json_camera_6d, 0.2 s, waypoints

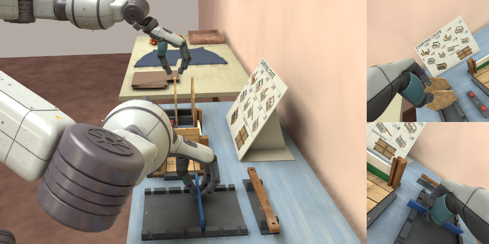R 40 177 1106, 9 92 38, 100 -10 1, 1, tips 22 46 152, 30 67 154, 6 68 154. L -32 -197 1567, 9 92 38, -100 10 0, 22, tips 22 -37 153, 29 -79 155, 5 -79 154. Base. Camera 623, -3 -92 -38
{"right": {"position": [0.040, 0.177, 1.106], "rotation": [-0.045, -0.382, 0.923, 0.995, -0.096, 0.009], "gripper": 0.001, "thumb": [0.022, 0.046, 0.152], "index": [0.030, 0.067, 0.154], "middle": [0.006, 0.068, 0.154]}, "left": {"position": [-0.032, -0.197, 1.567], "rotation": [0.040, 0.383, -0.923, -0.995, 0.098, -0.003], "gripper": 0.022, "thumb": [0.022, -0.037, 0.153], "index": [0.029, -0.079, 0.155], "middle": [0.005, -0.079, 0.154]}, "base": [0.000, 0.000, 0.000]}

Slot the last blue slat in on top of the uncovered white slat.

{"right": {"position": [0.040, 0.156, 1.097], "rotation": [-0.045, -0.386, 0.921, 0.995, -0.103, 0.006], "gripper": 0.000, "thumb": [0.023, 0.060, 0.147], "index": [0.029, 0.058, 0.151], "middle": [0.006, 0.063, 0.152]}, "left": {"position": [-0.032, -0.197, 1.567], "rotation": [0.040, 0.383, -0.923, -0.995, 0.098, -0.003], "gripper": 0.022, "thumb": [0.022, -0.037, 0.153], "index": [0.029, -0.078, 0.155], "middle": [0.005, -0.079, 0.154]}, "base": [0.000, 0.000, 0.000]}
